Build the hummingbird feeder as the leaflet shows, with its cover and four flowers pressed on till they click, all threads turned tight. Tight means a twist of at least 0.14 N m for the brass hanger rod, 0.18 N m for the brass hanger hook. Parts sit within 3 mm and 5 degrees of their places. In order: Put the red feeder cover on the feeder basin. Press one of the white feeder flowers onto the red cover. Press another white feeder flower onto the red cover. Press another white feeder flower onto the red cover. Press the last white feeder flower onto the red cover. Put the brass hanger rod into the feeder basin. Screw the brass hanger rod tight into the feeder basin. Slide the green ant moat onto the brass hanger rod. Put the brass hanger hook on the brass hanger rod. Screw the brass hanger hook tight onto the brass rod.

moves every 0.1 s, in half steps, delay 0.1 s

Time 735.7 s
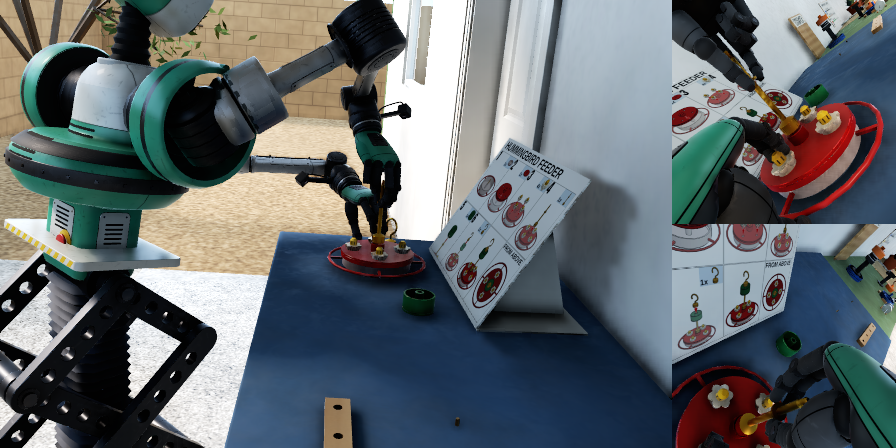C516 R530579580501600498541498409014t514531625i523560624m506560624r490541556l478542551e514501525 L525607599525586455460551576064t515489624i524410625m506410625r490457556l478458550e425572625

R499500502500380503500i500501500e542548391
R500500503502378501500t499500500e541570374
R500498503503378500500t500499500r500500501l500499501e529588366
R500498500503380500500 Lt500491499
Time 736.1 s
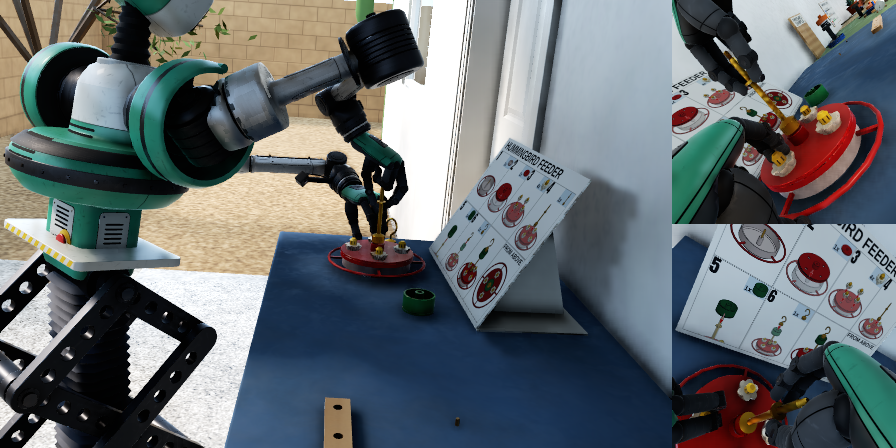C516 R530579580501600499599498483018t514530624i523562624m506563624r490541556l478542551e520508504 L525607599525586455460551576064t515489624i524411625m506410625r490457556l478458550e425572625

R501498498503382500500i500501501m500501501r500499502l501499504
R500498500503388500500i500502501m500502501r500499505l501499503
R500498500503394500500l501499505
R502498501503402500500i500502500l500499504
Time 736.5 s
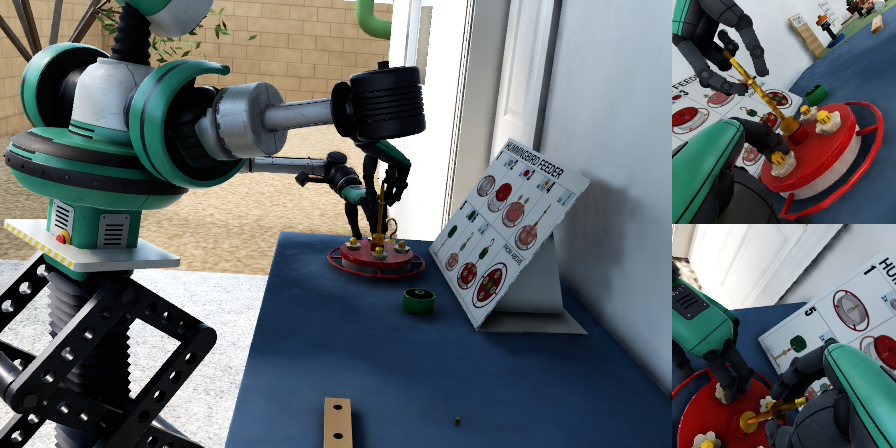C516 R530579580501600500577499564019t514529624i524563625m506564625r490540559l478541554e519524479 L525607599525586455460551576064t515489624i524411625m506410625r490457556l478458550e425572625

R503498503504408501500r500500502l500499504
R503500503504410501500r500500502
R503500500504410501500r500500502
R503500500502408501500r500500502l501500501
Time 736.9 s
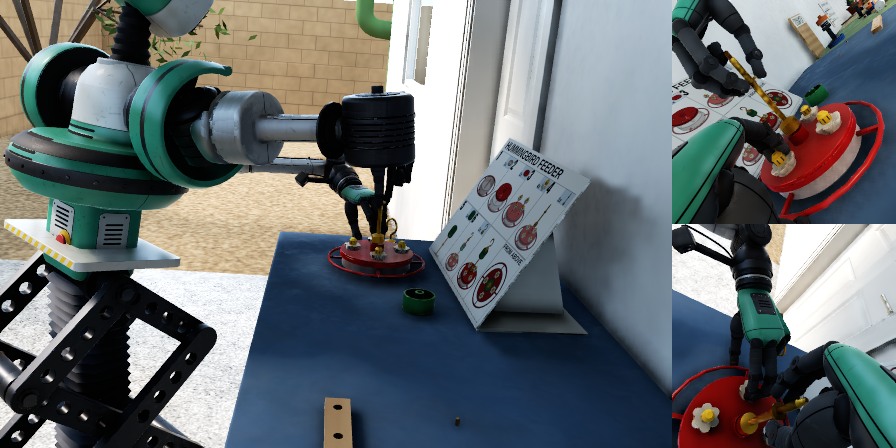C516 R530579580501600501526499596020t514529624i524565625m506564625r490540562l478539558e517530472 L525607599525586455460551576064t515489624i524411625m506410625r490457556l478458550e425572625

R503498503502404501500r500500502e523502547 Le501500498
R502500504502394501500r500500502
R502502501500384503500 Lt501491500
R502498501500380503500
